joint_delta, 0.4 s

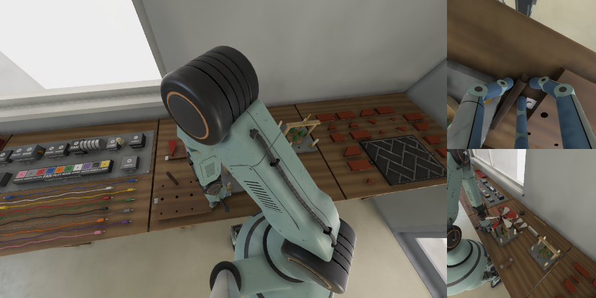R joints -45 40 138 -67 8 27, 208 198 17, -1 -11 -99, 9 99 -11, 33, tips 0 -25 147, 21 12 147, -21 12 147. Torso joints 318. Base. Camera 35 200 754, 51 -7 -86, -15 -99 0

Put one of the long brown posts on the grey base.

R500500499502500498488t500506500i495497500m505497500 B500500500
